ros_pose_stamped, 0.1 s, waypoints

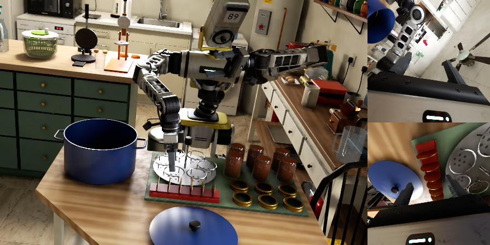R 628 -139 137, 10 16 -98, -100 2 -9, 82. L 477 -34 459, 47 -88 -8, 45 16 88, 83. Base. Camera 1859 -167 817, -92 4 -39, -1 99 12
right_pose: {position: {x: 0.6276, y: -0.1395, z: 0.1370}, orientation: {x: -0.699, y: 0.709, z: 0.024, w: 0.091}}
right_gripper: {position: 0.0820}
left_pose: {position: {x: 0.4768, y: -0.0343, z: 0.4593}, orientation: {x: 0.646, y: 0.347, z: -0.001, w: 0.680}}
left_gripper: {position: 0.0830}
base: {forward: 0.0000, left: 0.0000, turn_left: 0.000}

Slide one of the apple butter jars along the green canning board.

right_pose: {position: {x: 0.6301, y: -0.1419, z: 0.1022}, orientation: {x: -0.710, y: 0.699, z: 0.013, w: 0.090}}
left_pose: {position: {x: 0.4132, y: -0.0581, z: 0.4178}, orientation: {x: 0.755, y: 0.154, z: -0.018, w: 0.637}}
base: {forward: 0.0000, left: -0.0001, turn_left: 0.000}
